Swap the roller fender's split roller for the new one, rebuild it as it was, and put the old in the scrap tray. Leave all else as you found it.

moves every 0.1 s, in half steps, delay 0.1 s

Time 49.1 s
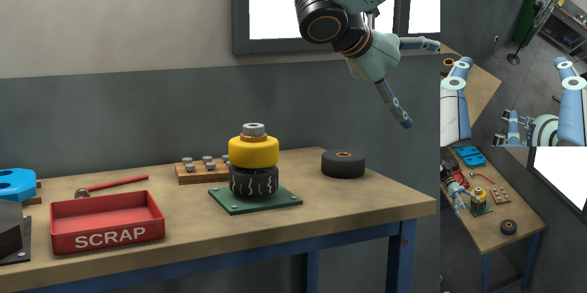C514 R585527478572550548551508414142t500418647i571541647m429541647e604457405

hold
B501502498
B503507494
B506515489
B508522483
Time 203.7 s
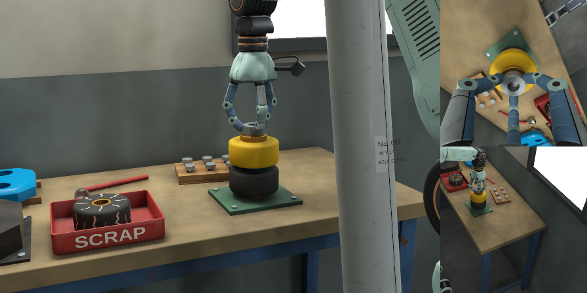C514 R517551500500600500423500437037t500473646i523513645m478513646e559467427

R502498498500606498500
R502498498500606498500
R502498498500608498500
R502498498500608498500
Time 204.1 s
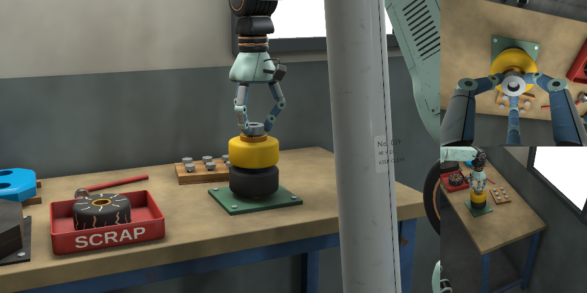C514 R517551500500600500401500511037t500473646i523513646m478514646e560467427

R500498498498604500500
R500498498498606500500
R500498498500608498500
R500498498500606498500
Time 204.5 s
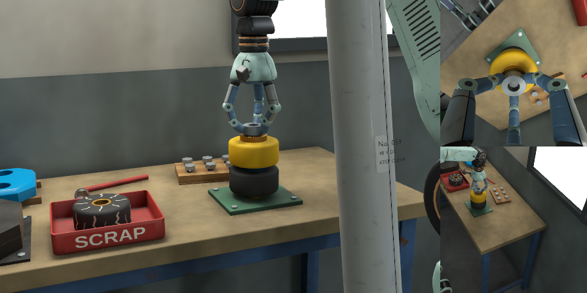C514 R517551500500600500439500579037t500473646i523513646m478514646e560467427

R500498498500604500500
R500498498500604500500
R500498498498606498500m530481480
R500498498498604498500
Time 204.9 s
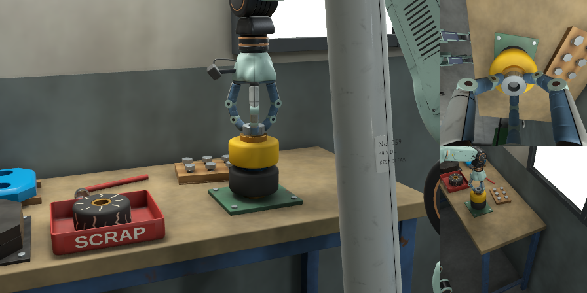C514 R517551500500600501513499599037t500474646i523513646m478514646e560467427

R500498498500606500500
R500498498500604500500
R500498498500602500500
R500498500498594500500
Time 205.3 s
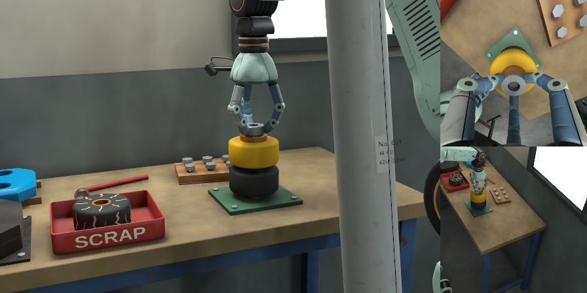C514 R517551500500600500580500561037t500473646i524513646m478513646e560467427

R500498500498580500500
R500498500500564498500
R500498500500548498500i468484481m528480481
R500498500500528500500
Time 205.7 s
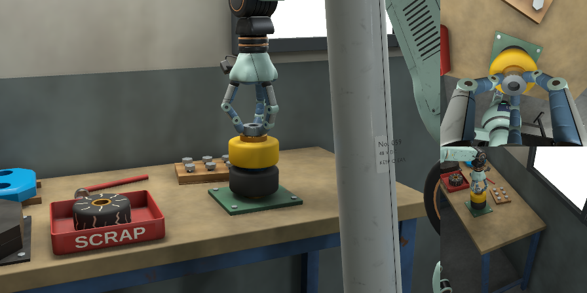C514 R517551500500600500600500510037t500473646i525510646m480516646e560467427

Ri466488481m525476481
hold
hold
R500498500500528500500i466489481m525475481
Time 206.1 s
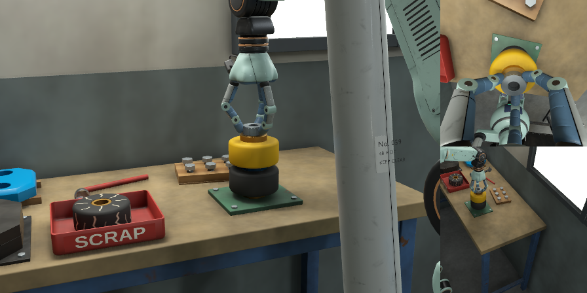C514 R517551500500600500600500502037t500473646i525510646m480516646e560467427

R500498500500552500500
R500498500500538500500
Ri465490481m524474481
hold
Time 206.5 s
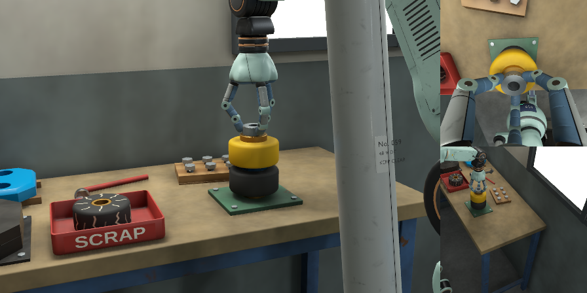C514 R517551500500600500598500478037t500473646i525510646m480516646e560467427

Rt501525488i465491481m524473480
R500498500498506500500
R500498500498522500500t501525488i464492481m523472480
R500498500500536500500
R500498500500528500500
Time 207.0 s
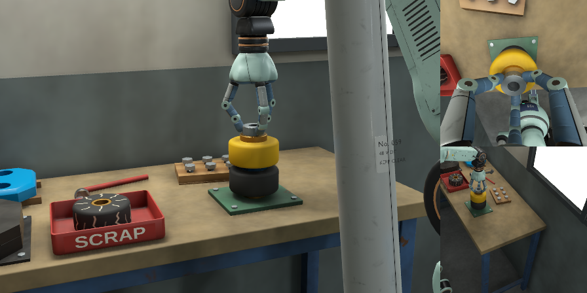C514 R517551500500600500596500473037t500473646i525509645m480516646e559467427

R500498498500514500500t501525488i463496482m521468480
Rt501525488i462498482m520466480
hold
Rt501519491i469496486m518473485
Rt500507498i490498497m507492497
Rt500499500i501500500m499500500
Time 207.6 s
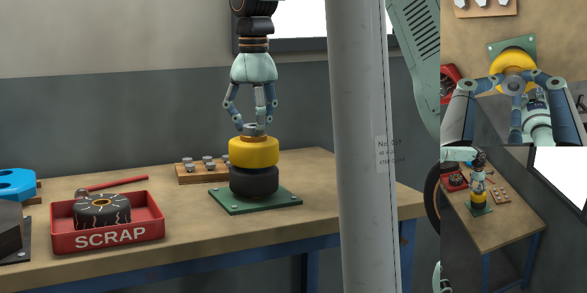C514 R517551500500600500593500463037t500473646i526507645m482518645e560467427

R500498500t500497500i502502500m497501500
Rt500496500i503504500m495501500
Rt500488500i509510500m486504500
Rt500490501i507511501m486502501
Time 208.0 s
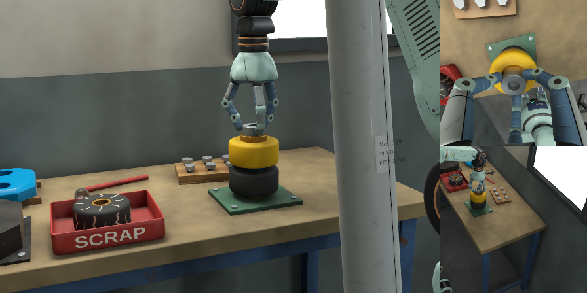C514 R517551500500600500592500461046t500468646i529510646m478520646e560467427

Ri504508501m490500501
Rt500499500
Rm499499500
R500496500i500501500
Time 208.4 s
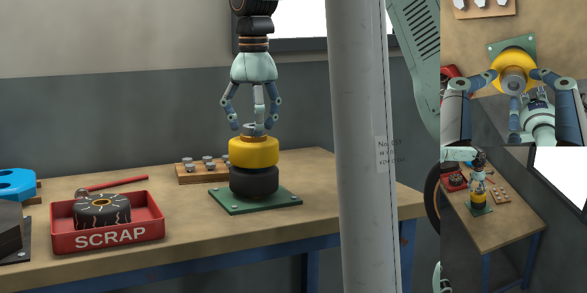C514 R517551500500600500592500461064t500460647i535519647m466521647e560467427

R500482500
R500462498t500494500i505504500m495502500
R503434492508500503500t500482500i515509500m484508500
R511412483517500509500t500483500
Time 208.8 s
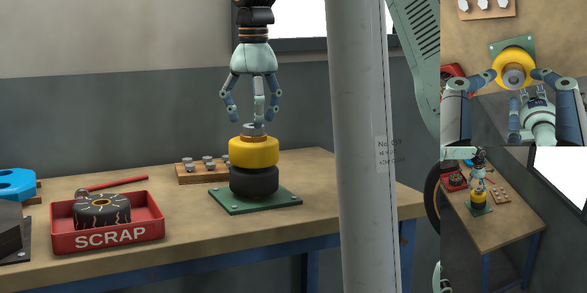C514 R517545500499600501592501461070t500457647i537521647m463522647e560466426

R523408462523500512500i510506500
R536420439523500514500
R545438423523500514500
R552458412521500513500
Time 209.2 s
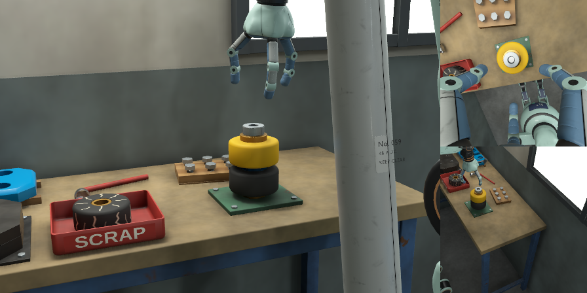C514 R522526490490598518591517462099t500442647i550529647m451528647e571458408

R554476410517500511500
R552486412515500507500
R539494433510500505500
R525498456506500504500
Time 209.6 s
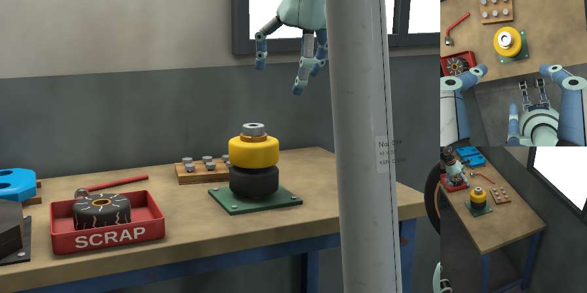C514 R533521471483593531589528465099t500442647i550529647m450529647e588455380

R511500481
hold
hold
hold
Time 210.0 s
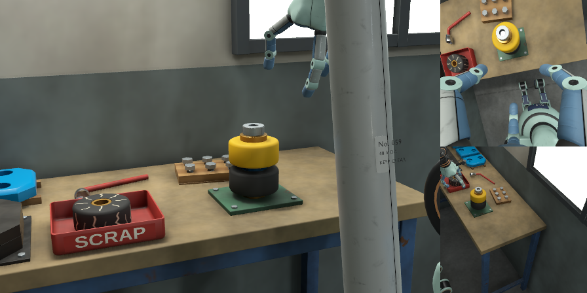C514 R535521467482593533589530466099t500442647i550529647m450529647e593457373

hold
R500502500
hold
hold
hold
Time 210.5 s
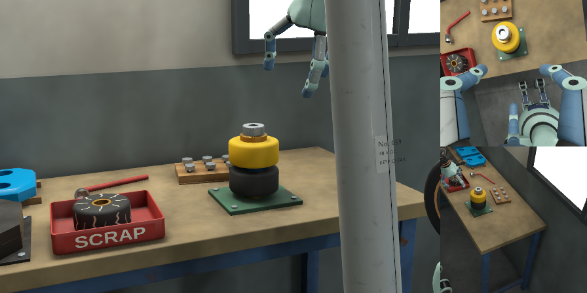C514 R535521467482593533589530466099t500442647i550529647m450529647e593457373

hold
hold
hold
hold
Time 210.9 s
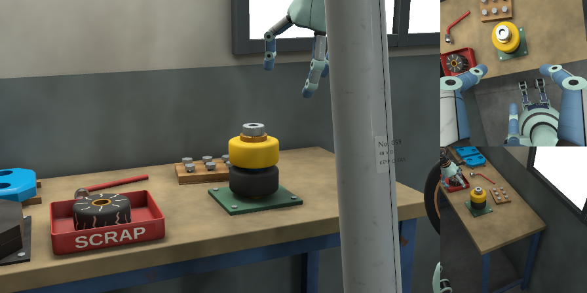C514 R535521467482593533589530466099t500442647i550529647m450529647e593457373

hold
hold
hold
hold
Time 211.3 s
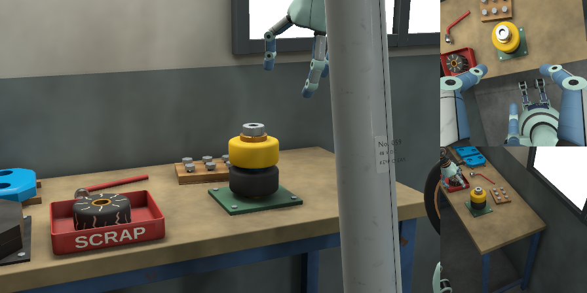C514 R535521467482593533589530466099t500442647i550529647m450529647e593457373

done
